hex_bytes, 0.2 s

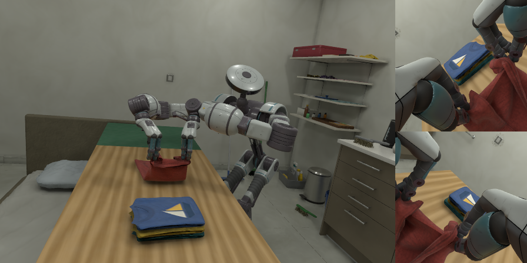R -157 400 1155, 6 99 -11, 55 -13 -83, 0, tips 20 50 153, 29 67 156, 5 55 152. L -12 403 1213, 1 99 -13, -2 13 99, 0, tips 21 -45 154, 31 -62 155, 6 -61 154. Base. Camera 551, 3 22 97, 99 -11 0

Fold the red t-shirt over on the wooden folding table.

82975978C7F67F8812FFF80080080080080080080080080083C8A47998258017FDFFF800800800800800800800800800800800800
